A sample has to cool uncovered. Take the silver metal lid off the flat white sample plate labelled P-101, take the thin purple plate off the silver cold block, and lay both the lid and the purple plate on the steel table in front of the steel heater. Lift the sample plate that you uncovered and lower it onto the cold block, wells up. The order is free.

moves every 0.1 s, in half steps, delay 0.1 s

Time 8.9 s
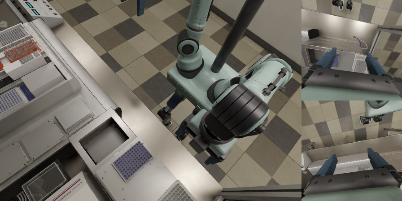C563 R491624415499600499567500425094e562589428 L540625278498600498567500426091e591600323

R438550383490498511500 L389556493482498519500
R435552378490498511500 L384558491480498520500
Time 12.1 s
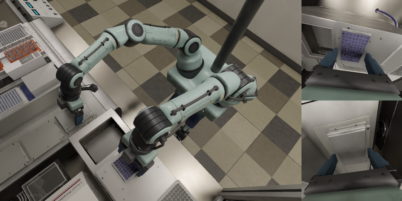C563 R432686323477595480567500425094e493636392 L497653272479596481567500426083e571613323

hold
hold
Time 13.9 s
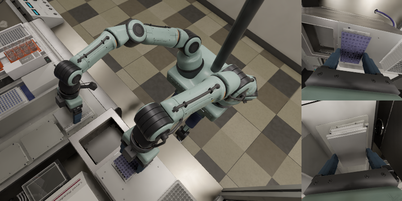C563 R432680323477595480567500425087e494634390 L499648273479596481567500426067e571612323

hold
hold
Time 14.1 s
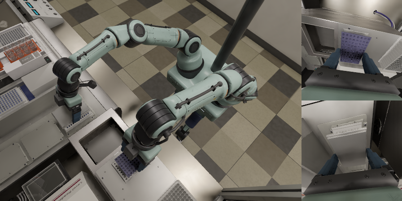C563 R432679323477595480567500425087e494634390 L499647273480596481567500426067e571612323

hold
R501498502
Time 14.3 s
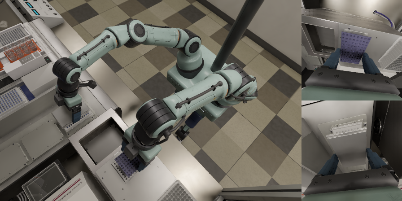C563 R432679323477595480567500425087e494634390 L499647273480596481567500426067e571612323

hold
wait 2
R517498514 L520500511
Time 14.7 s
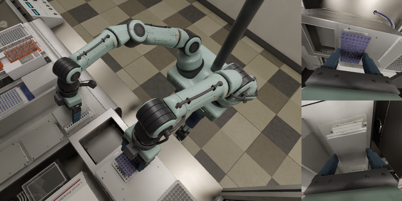C563 R432679323477595480567500425087e494634390 L499647273480596481567500426067e571612323

R538498531e499456571 L545500526
R570496556e510426610 L580498545
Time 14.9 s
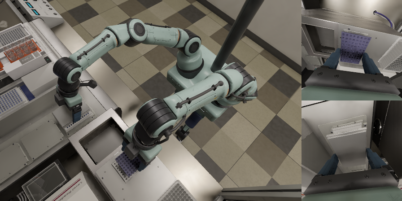C563 R433679323477595480567500425087e494634391 L500647274480596482567500426067e572612324

R594496576e529410625 L605498562
R612496587e553400625 L623504572
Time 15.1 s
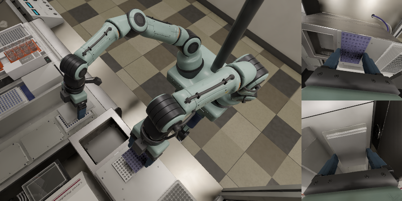C563 R438679328477595480567500425087e494629399 L506646277479596481567500426067e579605326

R621500592 L629514575
R626500592 L627536572
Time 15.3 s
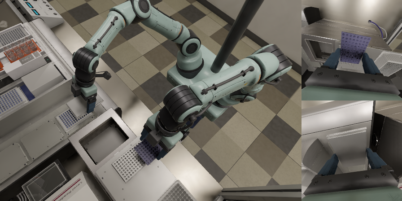C563 R449678337476595479567500425087e500617414 L518647285479596481567500426067e598595330

R628502587 L617560568
R633508569 L596592555
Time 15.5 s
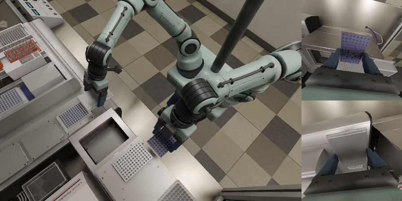C563 R456678342476595479567500425087e504613418 L526649289479596481567500426067e604594329

R641512544 L573616544
R642520508 L546636528
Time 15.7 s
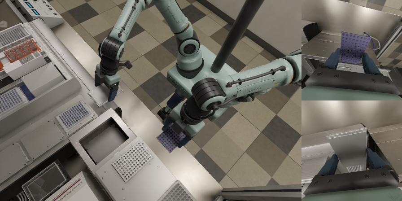C563 R467679348476595479567500425087e513605423 L534656294479596481567500426067e615593327

R640524474 L525646515
R632528442 L511650506
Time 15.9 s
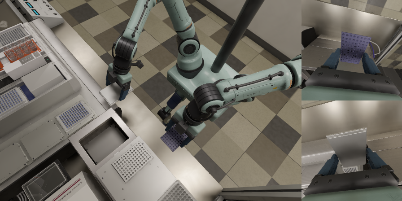C563 R481681348477595480566500425087e522599425 L537670296480596481567500426067e619594325

R621534423 L505650502e433498517
R613546415e437538443 L503650501
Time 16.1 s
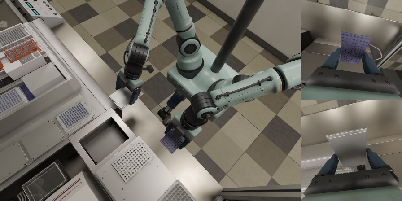C563 R491684343477595480566501425087e521599422 L538683296480596481567500426067e615594326

R604562415 L503650501
R588586429 L500650500
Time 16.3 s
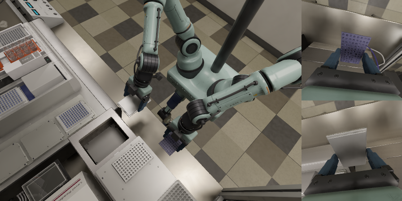C563 R498687338477595480567501425087e518601420 L538692296480596482567500426067e611594327

R570608442 L502650499
R546628461 L502644499
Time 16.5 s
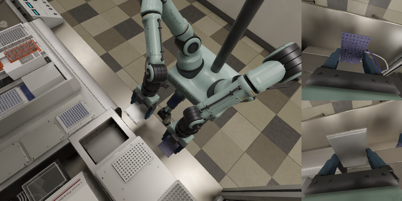C563 R506696331477595480566501425087e510608410 L538707296480596481567500426067e597596329

R528640479e445572422 L502634499
R512640492 L500606500
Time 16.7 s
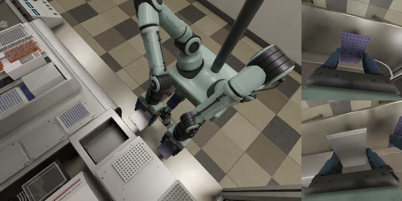C563 R509707328477595480567501425087e506613403 L538718296480596481567500426067e587600328

R504630500 L500580500
R501604502 L501554502
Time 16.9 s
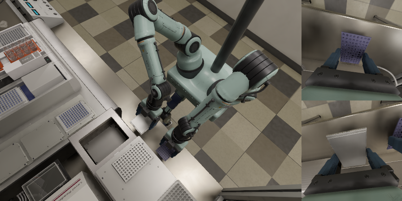C563 R510715328477595480567500425087e503616400 L538724296480596481567500426067e583602328

R501576502 L500538500
R501552502 L500524500
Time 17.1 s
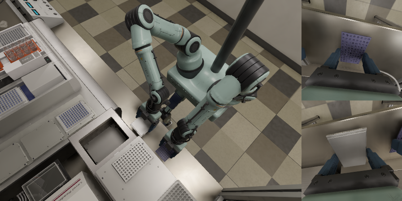C563 R510724328477595480567500425087e500621396 L538728296480596481567500426067e579605327

R501536502 L500512500
R499522503
